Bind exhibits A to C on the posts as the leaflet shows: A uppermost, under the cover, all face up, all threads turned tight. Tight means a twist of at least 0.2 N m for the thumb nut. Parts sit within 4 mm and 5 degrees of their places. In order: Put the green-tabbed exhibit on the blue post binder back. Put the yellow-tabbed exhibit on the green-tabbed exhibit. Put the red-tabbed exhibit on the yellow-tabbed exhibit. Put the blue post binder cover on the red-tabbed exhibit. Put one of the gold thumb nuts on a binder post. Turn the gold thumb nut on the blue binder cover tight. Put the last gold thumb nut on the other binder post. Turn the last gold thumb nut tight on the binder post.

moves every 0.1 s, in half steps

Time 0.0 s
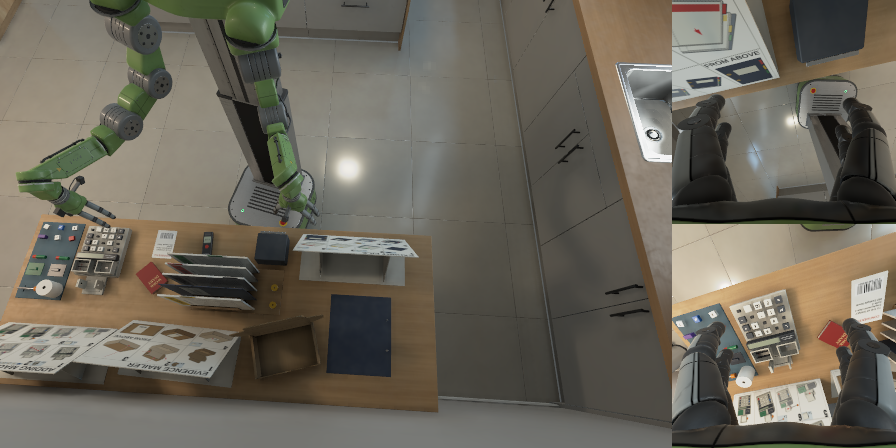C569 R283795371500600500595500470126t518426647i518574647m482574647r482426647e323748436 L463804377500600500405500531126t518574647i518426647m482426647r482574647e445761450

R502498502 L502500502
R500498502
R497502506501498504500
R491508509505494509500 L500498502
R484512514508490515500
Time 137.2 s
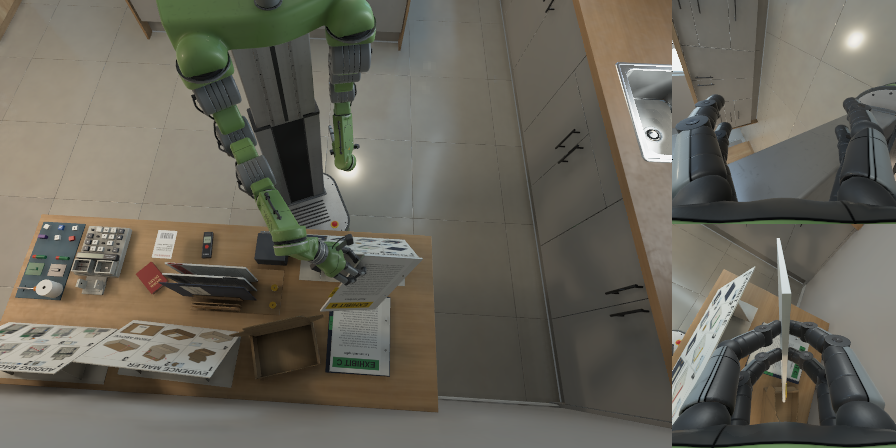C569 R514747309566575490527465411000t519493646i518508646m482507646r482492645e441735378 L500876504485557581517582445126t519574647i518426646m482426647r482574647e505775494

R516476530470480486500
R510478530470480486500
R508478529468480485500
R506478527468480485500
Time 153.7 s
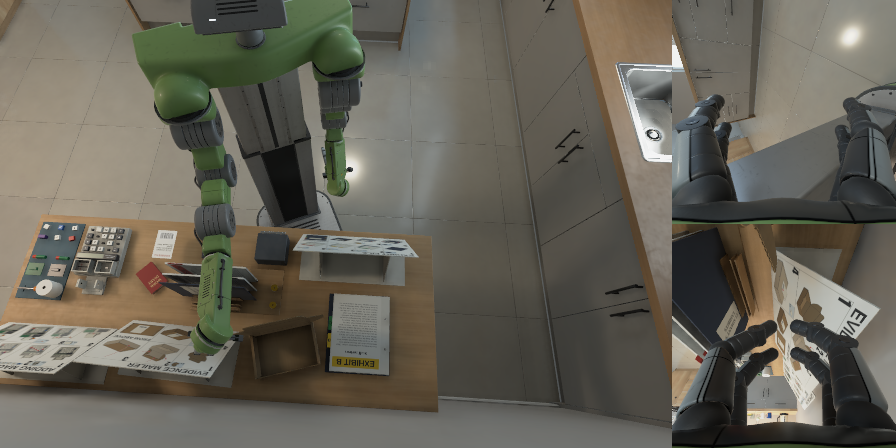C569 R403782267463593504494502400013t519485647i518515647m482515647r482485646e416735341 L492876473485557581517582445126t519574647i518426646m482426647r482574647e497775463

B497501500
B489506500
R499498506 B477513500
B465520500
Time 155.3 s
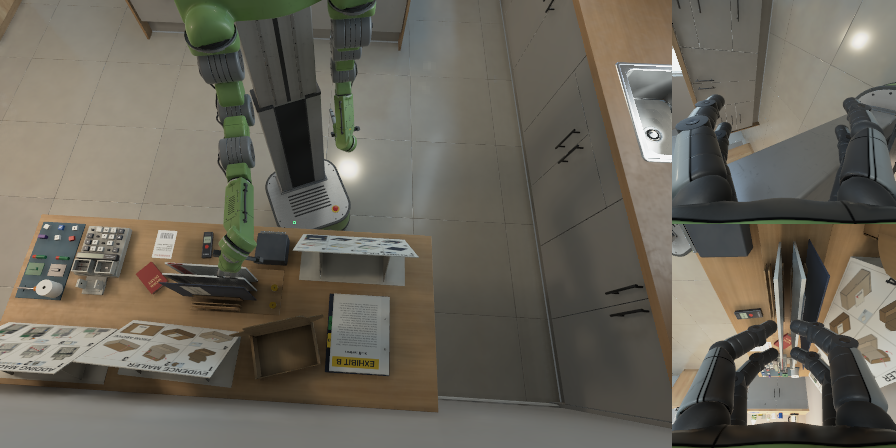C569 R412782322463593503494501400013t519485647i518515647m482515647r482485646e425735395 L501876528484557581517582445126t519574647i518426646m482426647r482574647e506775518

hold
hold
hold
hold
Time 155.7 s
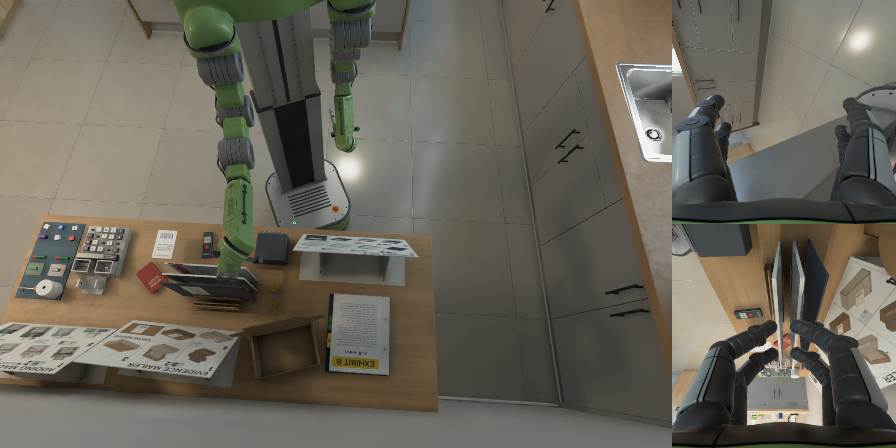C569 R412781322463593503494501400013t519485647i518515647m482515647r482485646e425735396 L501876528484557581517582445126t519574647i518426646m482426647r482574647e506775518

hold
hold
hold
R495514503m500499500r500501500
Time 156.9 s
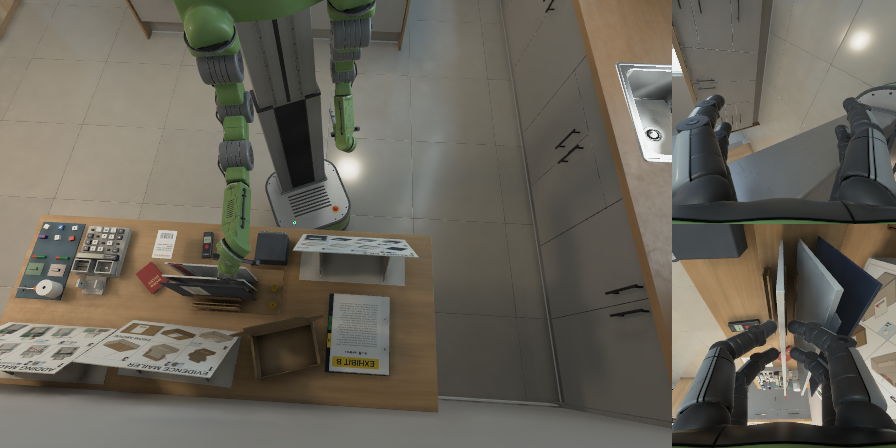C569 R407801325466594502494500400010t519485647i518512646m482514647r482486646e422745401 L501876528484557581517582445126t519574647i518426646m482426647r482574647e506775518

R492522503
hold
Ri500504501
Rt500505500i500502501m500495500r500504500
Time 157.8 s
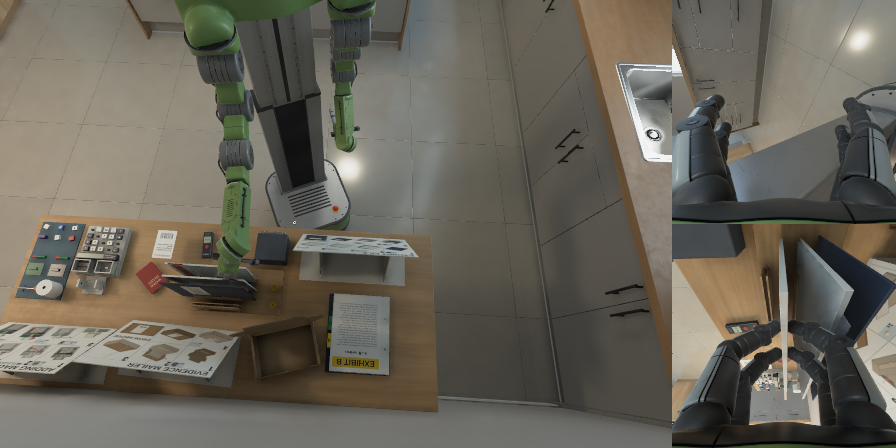C569 R406803326466594500494498400004t519491647i518511646m482511647r482491647e421747402 L501876528484557580517582445126t519574647i518426646m482426647r482574647e506775518

Rt500512494i500484493m500481491r500516492
Rt500524486i500467480m500464477r500531479
Rt500532478i500457467m500454464r500542466
Ri500459468m500456465r500541467
Rt500531479i500460469m500457466
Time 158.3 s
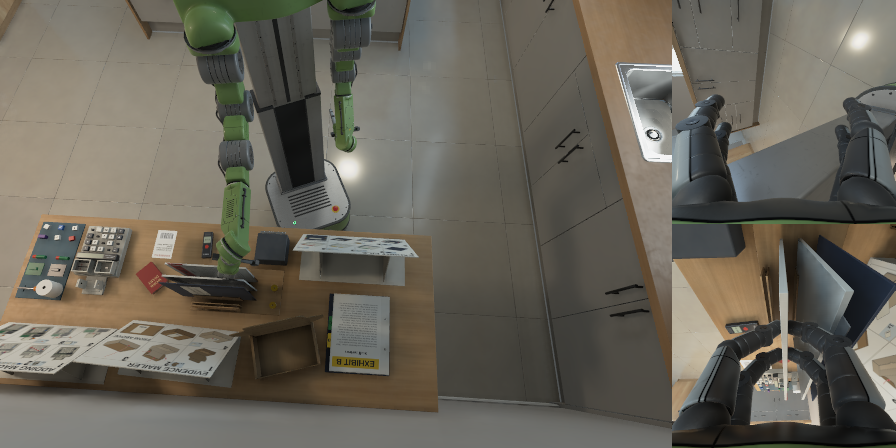C569 R406803326466594501494499400000t519493646i518508645m482508646r482493646e421747402 L501876528484557581517582445126t519574647i518426646m482426647r482574647e506775518

hold
hold
R500490500504502501500
R500474498
R498452498504502503500
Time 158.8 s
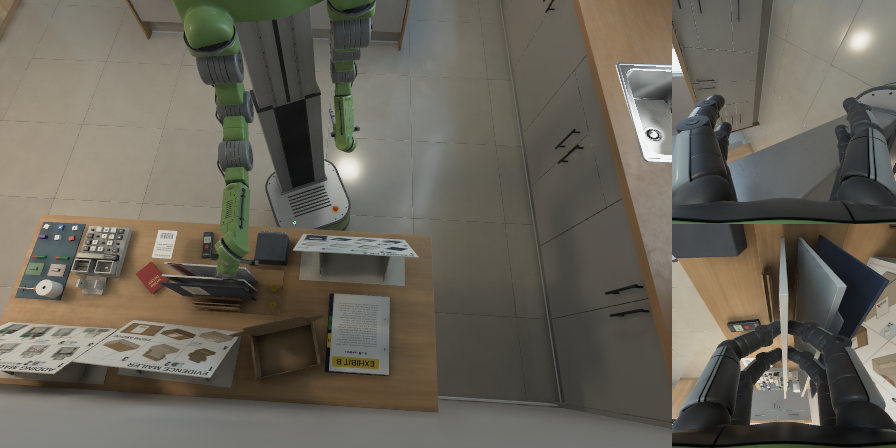C569 R406800325466594502494500400000t519493645i518508645m482508646r482493646e421746401 L501876528484557581517582445126t519574647i518426646m482426647r482574647e506775518

R502434500
R520424501501502496500
R542426500500502488500
R569440500499500480500
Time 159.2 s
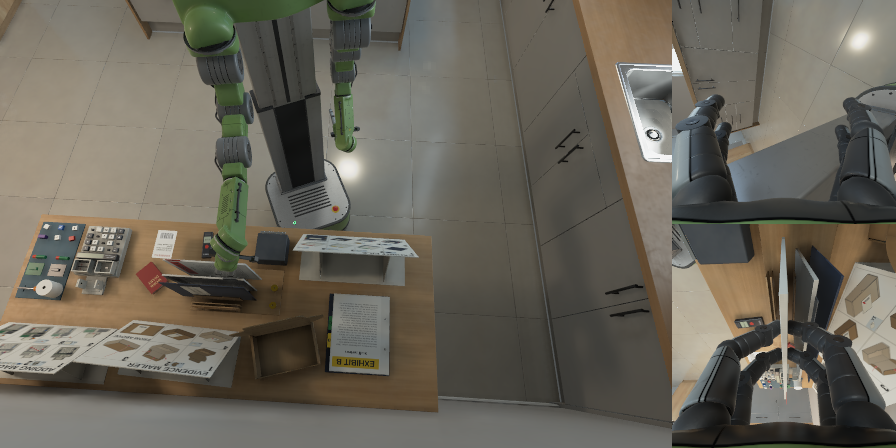C569 R410788325470595503493501400000t519493645i518508645m482508646r482493646e422738399 L501876528484557581517582445126t519574647i518426646m482426647r482574647e506775518

R589454497500500472500
R600462494499500467500
R602466495499502467500e516472490
R604470495499502465500
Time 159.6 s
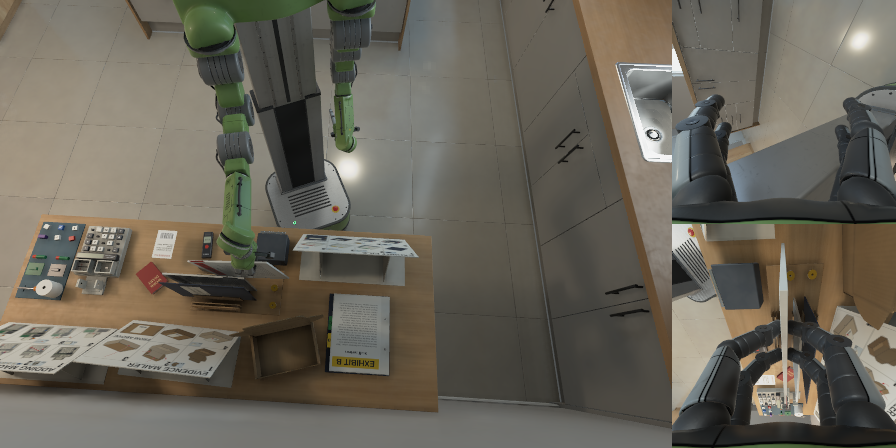C569 R433779323493600501493501400000t519493646i518508645m482508646r482493645e425731398 L501876528484557581517582445126t519574647i518426646m482426647r482574647e506775518

R604470495499500464500
R604470497497500463500
R602468496497500463500e513492492
R604466497497500465500e516502488 Le500502502
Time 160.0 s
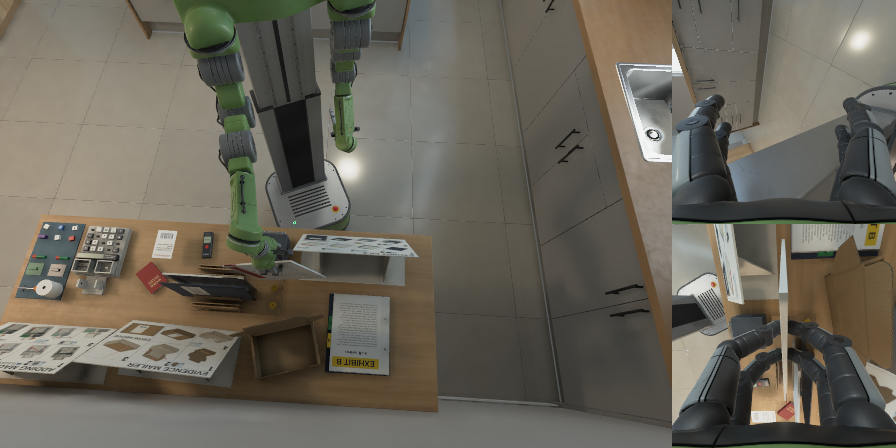C569 R455773321518598500493501400000t519493645i518508645m482508646r482493645e428727396 L501876528484557581517582445126t519574647i518426646m482426647r482574647e506775518

R602466497499500465500e516500488
R602466495497500465500e518496490
R602468495497500467500e520498491
R602466493492496473500
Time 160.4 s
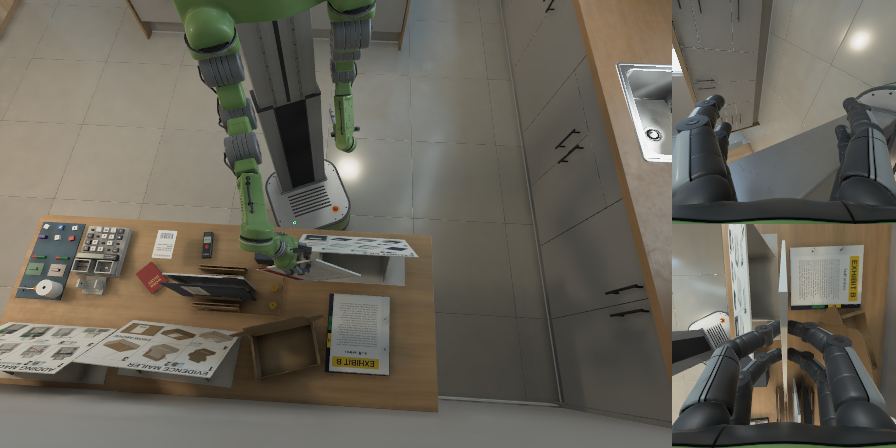C569 R474767320537593499493501400000t519493646i518508645m482508646r482493645e432727394 L501876528484557581517582445126t519574647i518426646m482426647r482574647e506776519

R602464491489492476500
R601462486483488479500
R597460484479484481500
R589456485475482480500
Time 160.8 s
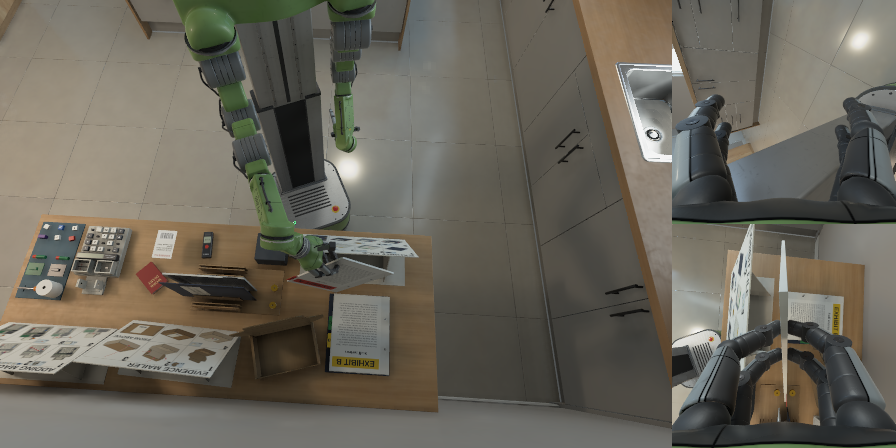C569 R498759316552585492503489401000t519493645i518508645m482508646r482493645e438726391 L501876528484557581517582445126t519574647i518426646m482426647r482574647e506776519

R579452487473482480500
R560452490471482480500
R545454494469482477500
R533456499469482477500
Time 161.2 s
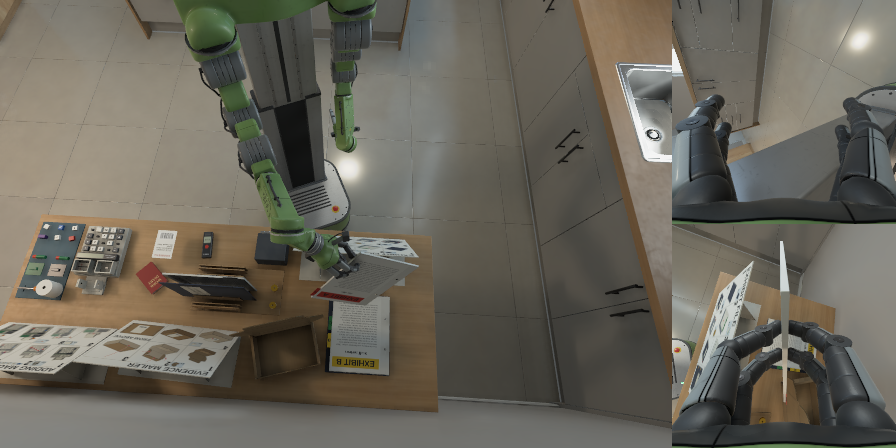C569 R511750314565575484513468406000t519493645i518508645m482508646r482493645e442727391 L501876528484557581517582445126t519574647i518426646m482426647r482574647e506776519

R526458504469482479500
R519460509468484481500t500530480i500459468m500458468
R512466512468484481500
R508470515468484483500
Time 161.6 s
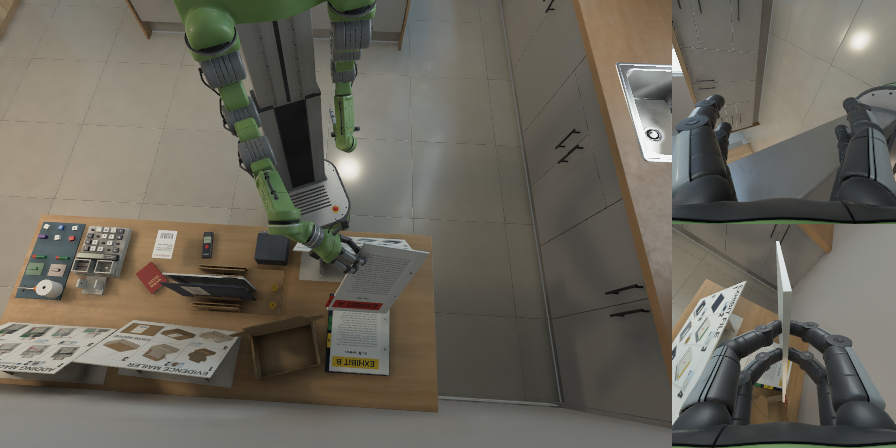C569 R515742315576561477519446418000t519493645i518508645m482508646r482493645e440733394 L501876528484557581517582445126t519574647i518426646m482426647r482574647e506776519

R505476521468486485500
R502480527466486487500
R502488531465486489500
R501494535463486491500
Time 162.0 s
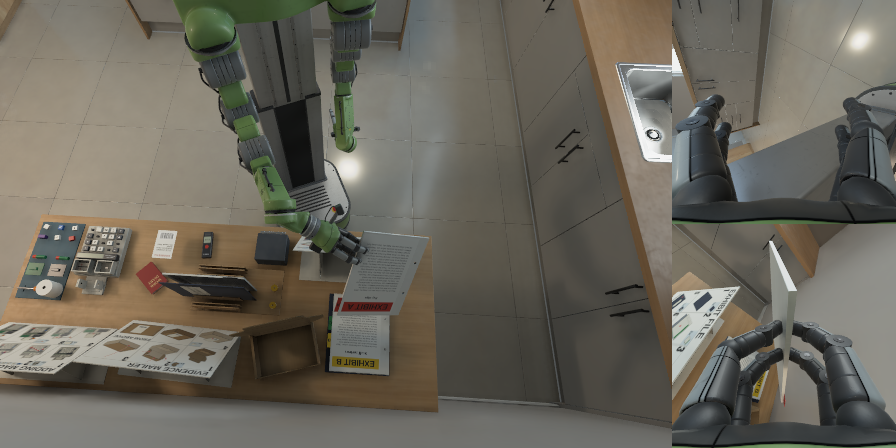C569 R516739320582549472521427435000t519494645i518509646m482508646r482493645e438741400 L501876528484557581517582445126t519574647i518426646m482426647r482574647e506776519

R501500536463488493500
R502506541464488495500t500529481i500458466m500457466r500540469
R504510545464488499500
R503516547462488500500
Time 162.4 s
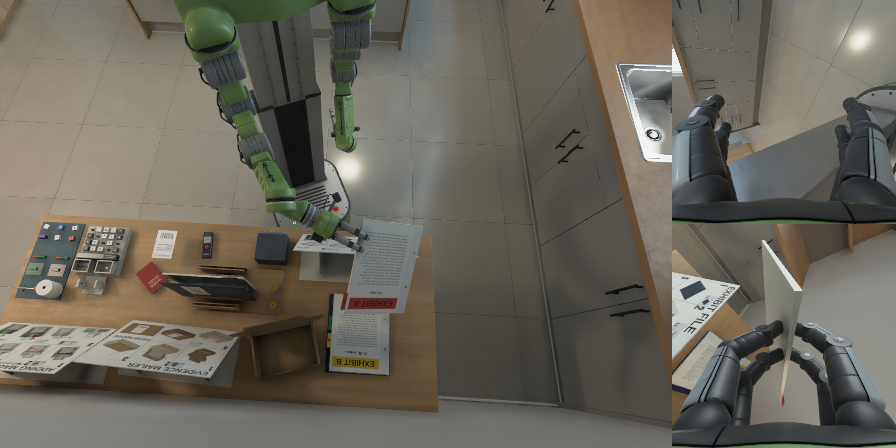C569 R517740327585541468525414456000t519494645i518509646m482509646r482494645e435751409 L501876528484557581517582445126t519574647i518426646m482426647r482574647e506776519

R503520549461488502500
R503524551463490503500
R502526553463490505500
R500528553463490505500
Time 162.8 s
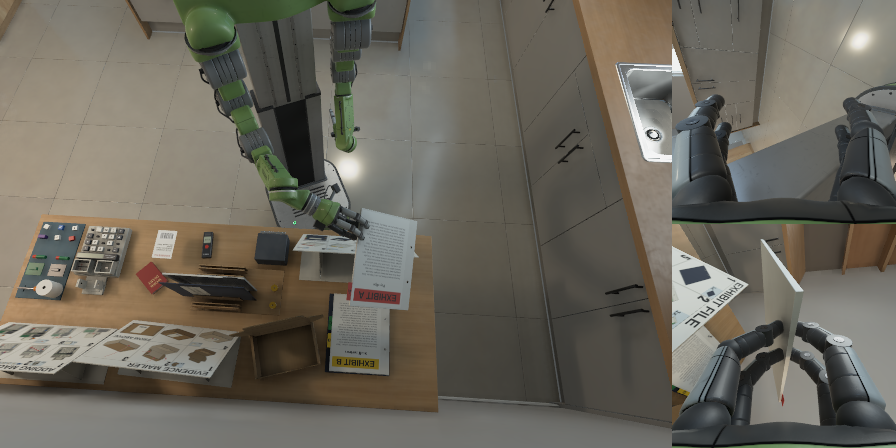C569 R518746338587534464531406486000t519494645i518509646m482509646r482494645e432759420 L501876528484557581517582445126t519574647i518426646m482426647r482574647e506776519

R502526553465490505500
R500522544471492504500
R499516532477494503500t499528482m500456465
R500508516488496502500
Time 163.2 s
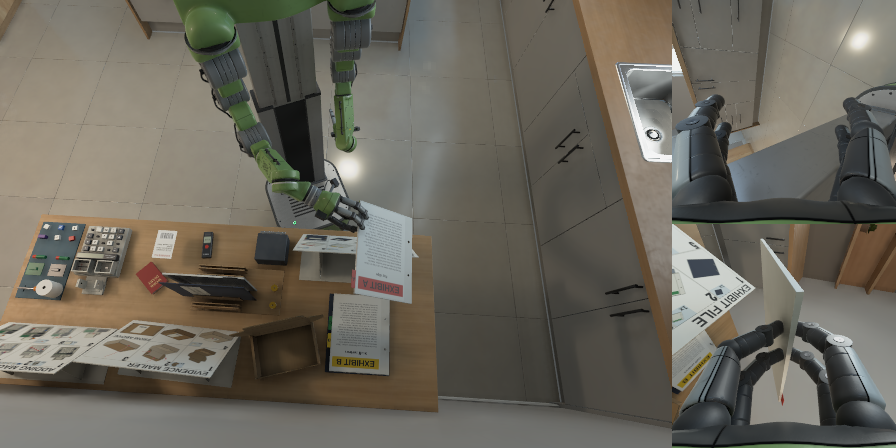C569 R518750346587531462535406504000t519494645i518509646m482509646r482494645e429765429 L501876528484557581517582445126t519574647i518426646m482426647r482574647e506776519

R499502506
R500496502498500498500
hold
hold
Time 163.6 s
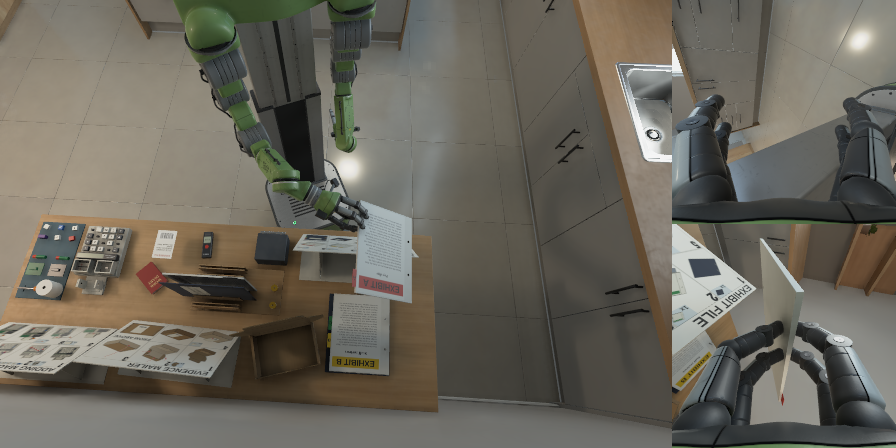C569 R518750347587531462535407506000t518494645i518509646m482509646r482494645e429766430 L501876528484557581517582445126t519574647i518426646m482426647r482574647e506776519

hold
Rt500527483i500457465r500539470
B503498500
B511494500
R498498498498500498500 B523487500
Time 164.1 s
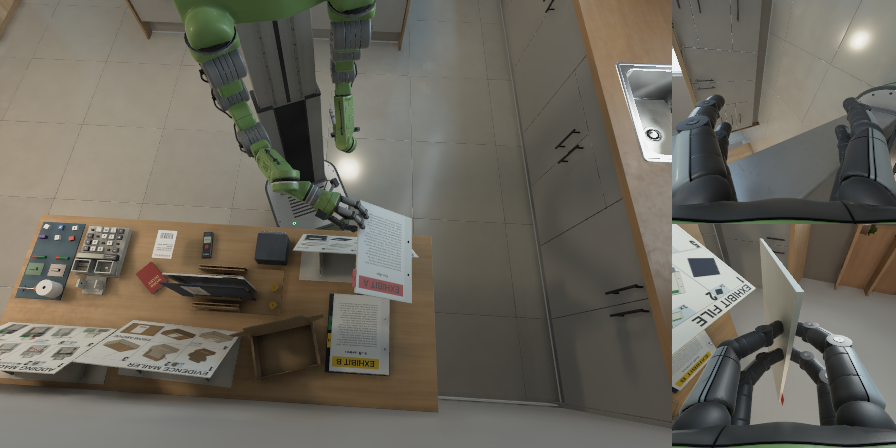C569 R518750346587531462535407506000t519494645i518509646m482509646r482494645e428766428 L501877527484557580517582445126t519574647i518426646m482426647r482574647e506776517

B535480499
R494506483 B544475499
B551471499
B555469499
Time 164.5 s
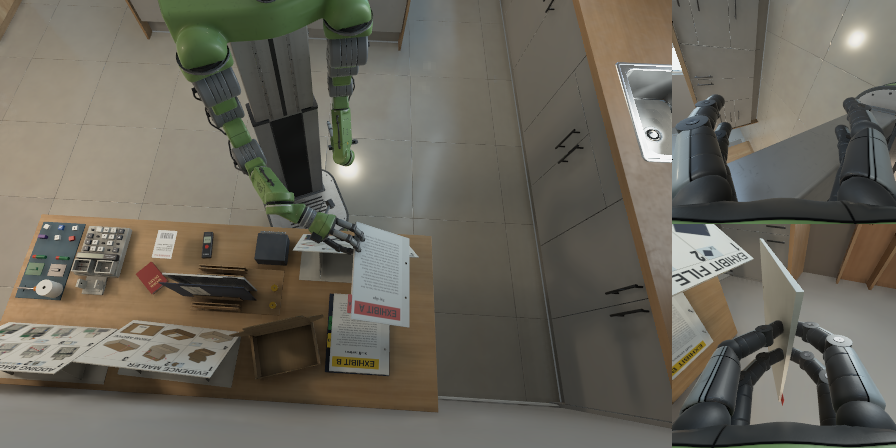C569 R515750329587530462535406506000t519494645i518509646m482509646r482494645e425766408 L498876510484557580517582445126t519574647i518426646m482426647r482574647e503776497

B555468499
Ri500457463 B552470499
B546474499
B537479499
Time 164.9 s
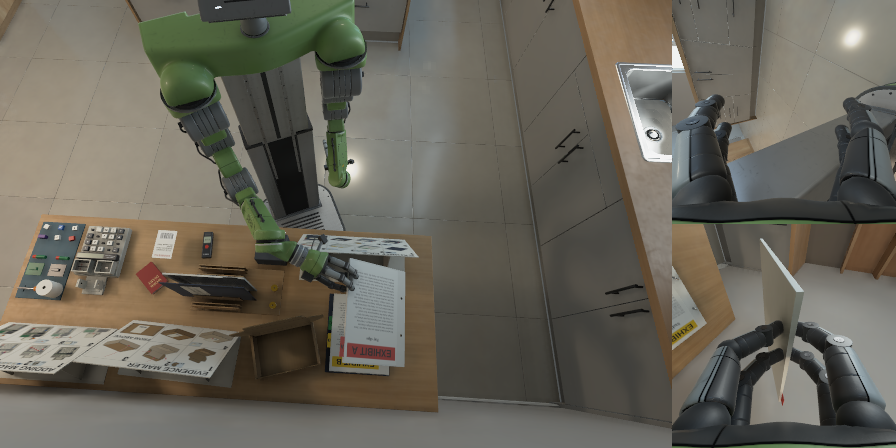C569 R509751299587530461535406505000t519494645i518509646m482509646r482494645e420766384 L493876481485557581517582445126t519574647i518426646m482426647r482574647e498776472

B527485499
B515491500
hold
hold
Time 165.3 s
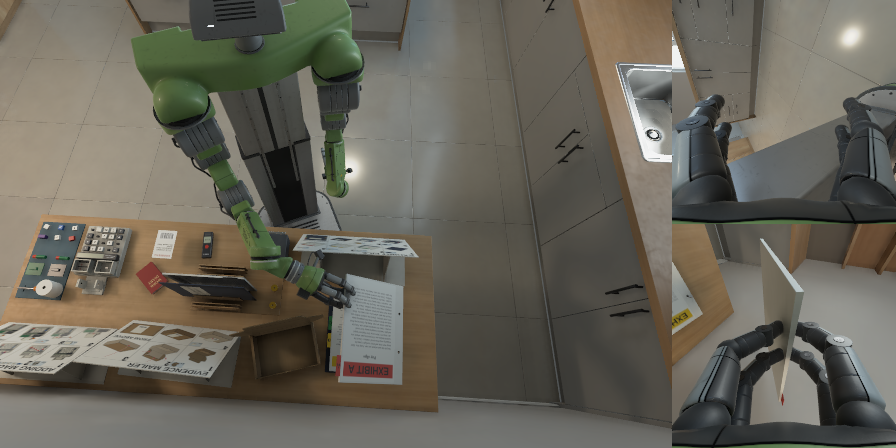C569 R507751290587530461535406505000t519494645i518509646m482509646r482494645e418766376 L492876472485557581517582446126t519574647i518426646m482426647r482574647e497776464

hold
hold
hold
hold
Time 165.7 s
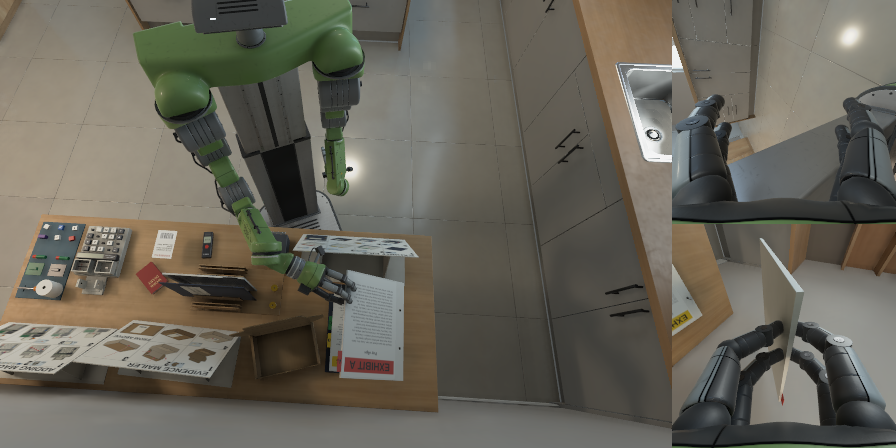C569 R508750292587530461535407506000t519494645i518509646m482509646r482494645e419766376 L492876473485557581517582445126t519574647i518426646m482426647r482574647e497776464

hold
hold
hold
Rt500526484m500455464r500539471
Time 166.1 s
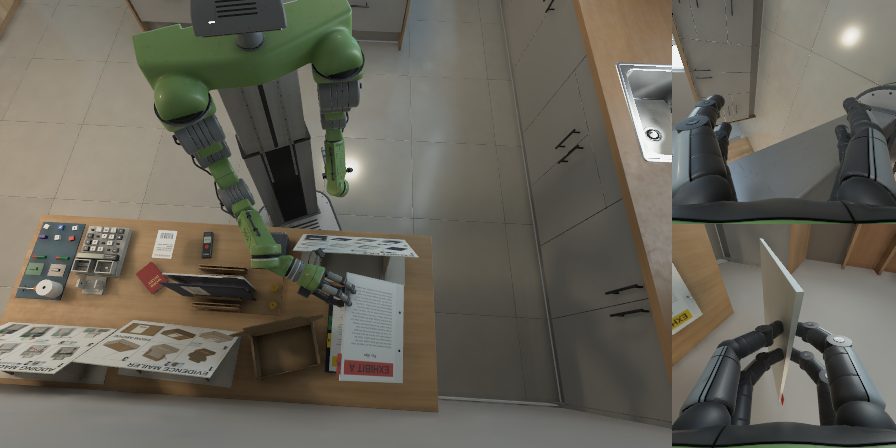C569 R508750291587530461535406505000t519494645i518509646m482509646r482494645e419766375 L492876473485557581517582445126t519574647i518426646m482426647r482574647e497776464

R499500504e497492506 Le502494488
R498520502
R497546504
R499580506i500456461
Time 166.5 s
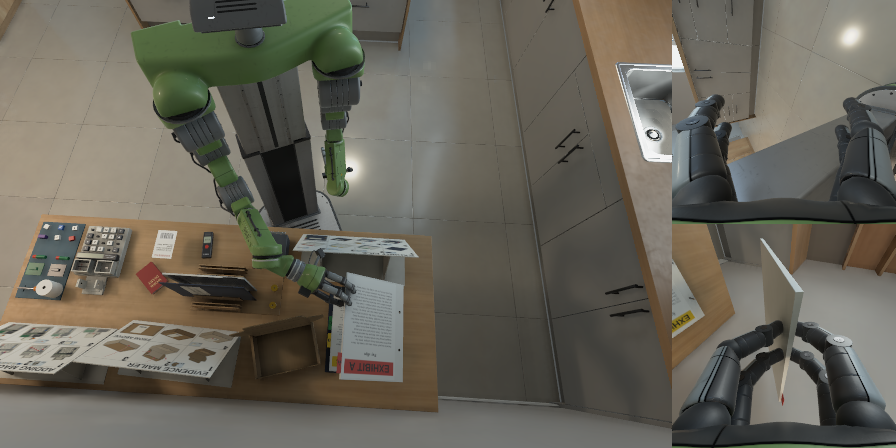C569 R508755292587530461535407505000t519494645i518509646m482509646r482493645e417766378 L492876473485557581517582445126t519574647i518426646m482426647r482574647e497775462

R501596510
R498608512498500500500
R498606512
R499606510
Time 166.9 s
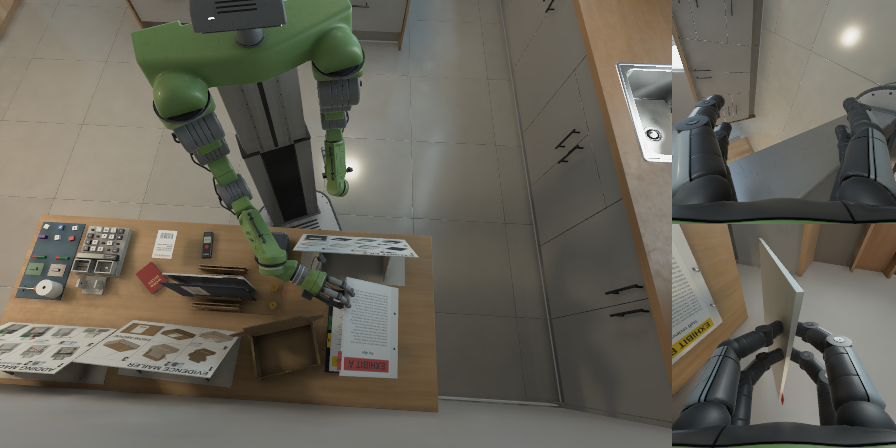C569 R508774293587531461536407506000t519494645i518509646m482509646r482494645e415771383 L492876473485557581517582445126t519574647i518426646m482426647r482574647e497775462

R499608510496502499500
R499604508
R499596506
R499584504
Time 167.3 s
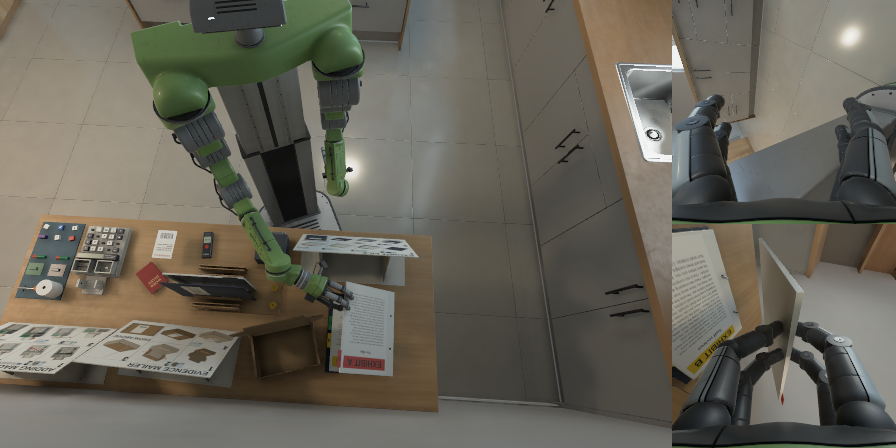C569 R508797295587531460536407507000t519494645i518509646m482509647r482494645e413775385 L492876473485557581517582445126t519574647i518426646m482426647r482574647e497775462

R497574504
R497556504
R498538502
R500518502
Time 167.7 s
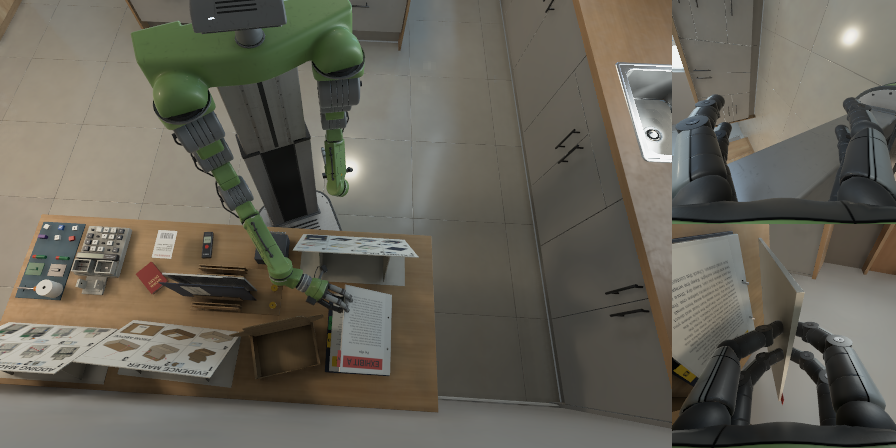C569 R508812295587530460536407506000t519494645i518509646m482509647r482494645e414778384 L492876473485557581517582445126t519574647i518426646m482426647r482574647e497775462

hold
Rt500526485m500455463r500538472
R498498502
hold
hold
